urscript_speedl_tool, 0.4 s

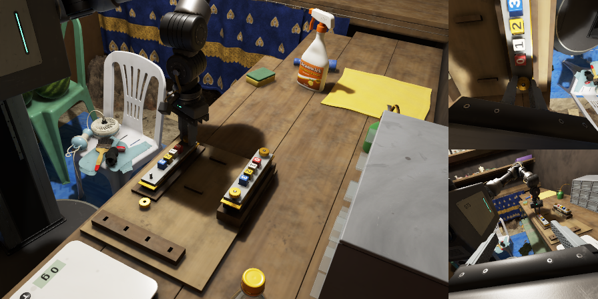R -498 323 443, 61 20 77, 78 2 -63, 110. L -69 594 807, 0 100 0, -70 0 72, 23. Camera 655, 3 61 79, 100 -5 0

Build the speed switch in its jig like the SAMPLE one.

speedl(in_tool([0.000, 0.000, 0.000, 0.00, 0.00, 0.00]), a=5) # right
rq_move(0) # right
speedl(in_tool([-0.001, 0.002, 0.001, 0.00, 0.00, 1.78]), a=5) # left
rq_move(255) # left
